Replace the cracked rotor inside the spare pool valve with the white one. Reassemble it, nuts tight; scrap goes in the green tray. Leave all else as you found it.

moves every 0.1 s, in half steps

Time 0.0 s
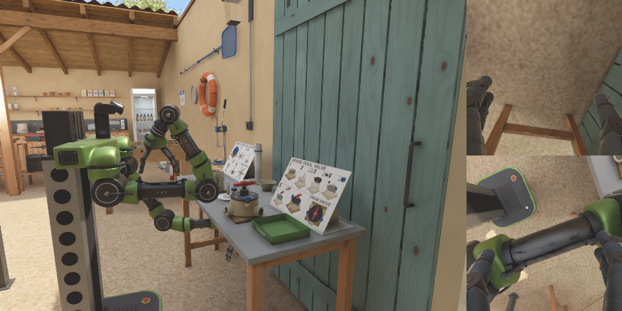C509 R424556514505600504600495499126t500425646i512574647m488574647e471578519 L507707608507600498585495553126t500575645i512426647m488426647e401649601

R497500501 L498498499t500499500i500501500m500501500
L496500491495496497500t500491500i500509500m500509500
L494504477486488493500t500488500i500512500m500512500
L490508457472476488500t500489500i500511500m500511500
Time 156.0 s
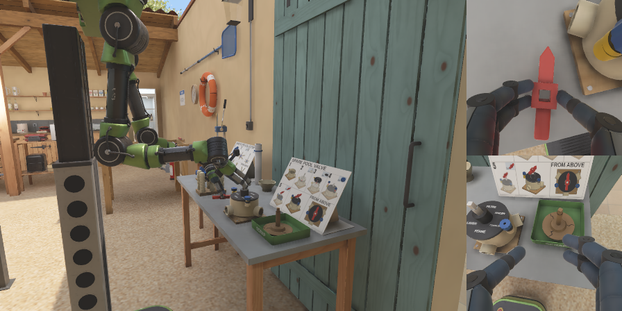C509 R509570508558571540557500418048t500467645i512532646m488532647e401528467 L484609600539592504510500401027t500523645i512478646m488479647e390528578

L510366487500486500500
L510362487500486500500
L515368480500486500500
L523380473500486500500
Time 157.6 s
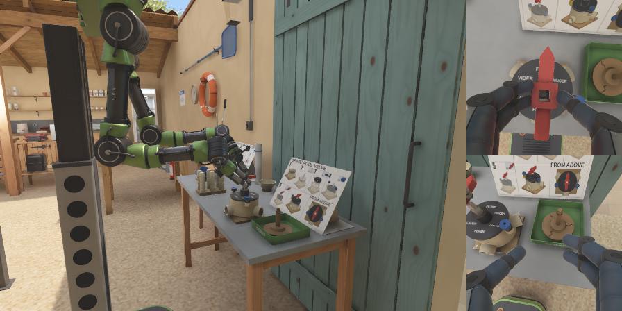C509 R509570508557571540557500418048t500467645i512532646m488532647e401528467 L514577569536592515538500408027t500523645i512478646m488479647e401526571

L498498499
hold
L500502500
L499510502
L497520503502502501500
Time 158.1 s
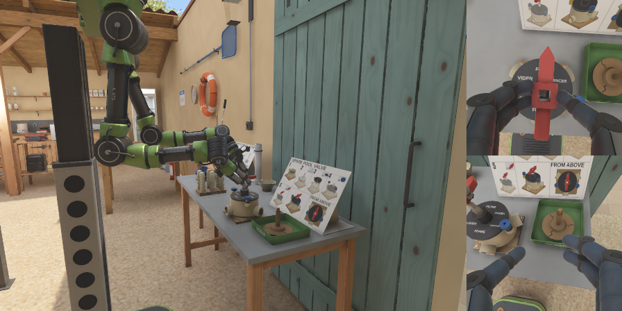C509 R509570508557571540557500418048t500467645i512532646m488532647e401528467 L514577568536592515538500407027t500523645i512478646m488479647e401525571

L496526505
L497528503
L497528501
L498528499
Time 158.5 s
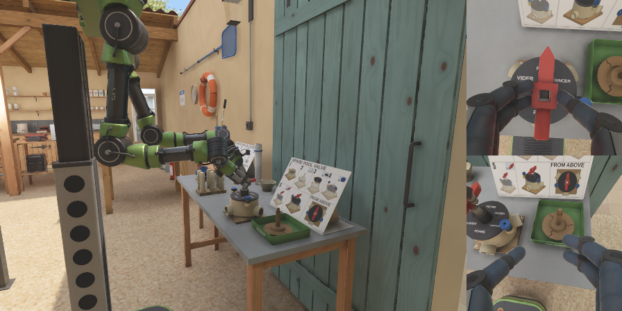C509 R509570508558571540557500418048t500467645i512532646m488532647e401528467 L514582569535592515537501407027t500523645i512478646m488479647e401525571

L498520499
hold
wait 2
Lt500492498i500507498m500508498
Lt500497499i500502499m500503499
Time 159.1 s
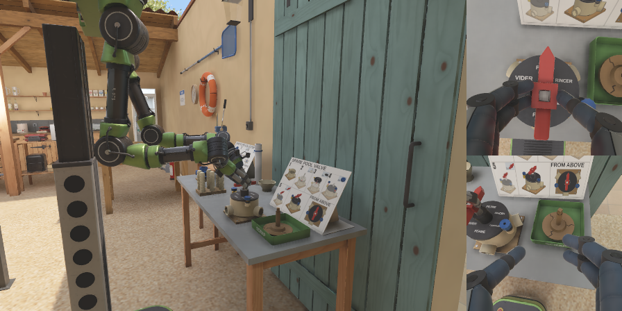C509 R509570508558571540557500418048t500467645i512532646m488532647e401528467 L514585569535592515537501407027t500523645i512478646m488479647e402525571

Lt500501500i500499500m500499500
Lt500502500i500498500m500498500
Lt500503500i500497500m500497500
L496496500t500504500i500496500m500496500
L488476497t500512500i500488500m500487500
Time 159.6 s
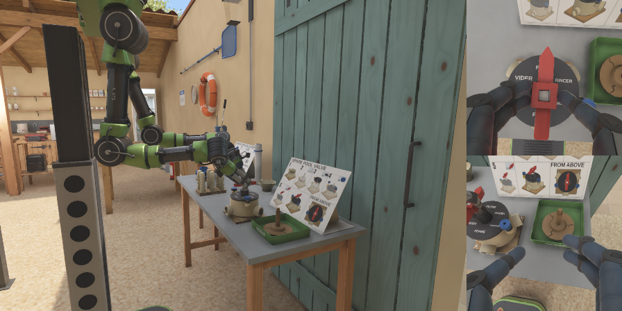C509 R509570508557571540557500418048t500467645i512532646m488532647e401528467 L514585569536592515537501407034t500527645i512475646m488475647e402525571

L476454494t500513501i500486501m500486500
L454434502501502494500i500489500
L429430513503506488500
L403442536506510481500t500502500m500497500
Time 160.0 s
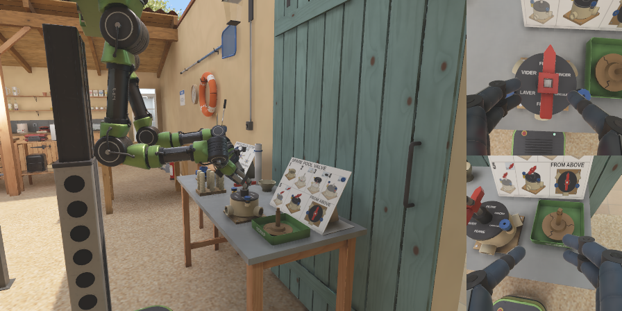C509 R509570508557571540557500418048t500467645i512532646m488532647e401528467 L508576569538591515536501407060t500539646i512462647m488462647e394527571

L385458554507514475500
L373472567509516469500
L368478571510516467500
L371480570510516467500
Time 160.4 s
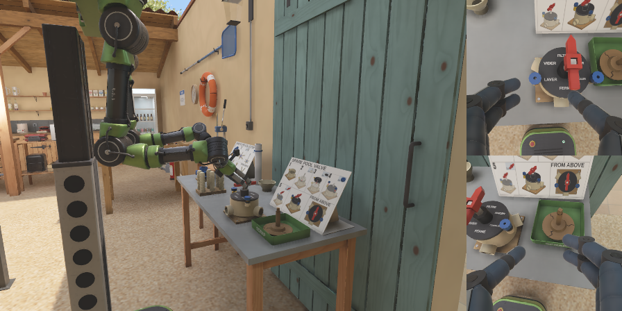C509 R509570508557571540558500418048t500467645i512532646m488532647e401528467 L489570579554583515528499404061t500540646i512461646m488461647e370530569

L377482566509514469500
L397484555508512473500
L421488542507508479500
L452492525506506487500
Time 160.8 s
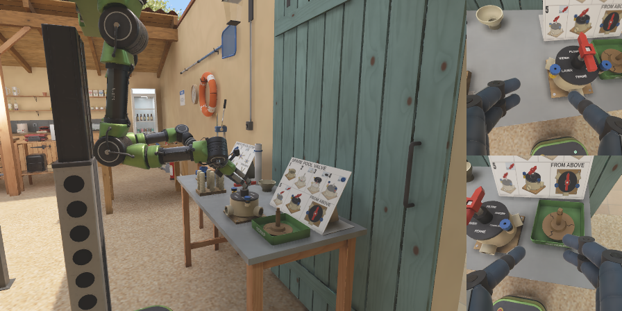C509 R509570508558571540557500418048t500467645i512532646m488532647e401528467 L471567589567573514520500402062t500540646i512461646m488461647e353527559

hold
L491498505
hold
hold
